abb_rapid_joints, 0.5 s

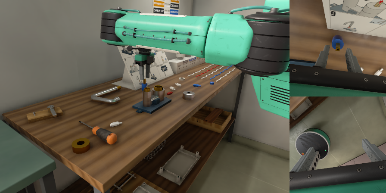R joints 1 114 14 103 117 -98 18, 442 -519 326, 0 0 -100, 0 -100 0, 110. L joints 94 31 -101 78 -84 82 -112, 696 188 77, 0 -1 -100, 38 -92 1, 38. Torso joints 598. Base. Camera -168 676 351, 81 -46 -36, -49 -87 1
T_ROB_R: MoveAbsJ [1.5,113.7,13.9,103.4,116.9,-98.2,18.0], vmax, fine, tool0;
T_ROB_R: g_MoveTo 110.0;
T_ROB_L: MoveAbsJ [94.4,31.3,-100.5,77.8,-84.3,82.1,-111.6], vmax, fine, tool0;
T_ROB_L: g_MoveTo 38.0;
Set_torso [598.4];
Set_base [0.0,0.0,0.0];

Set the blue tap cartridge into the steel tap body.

T_ROB_L: MoveAbsJ [93.1,31.2,-101.0,77.7,-85.4,80.8,-111.6], vmax, fine, tool0;
T_ROB_L: g_MoveTo 0.0;
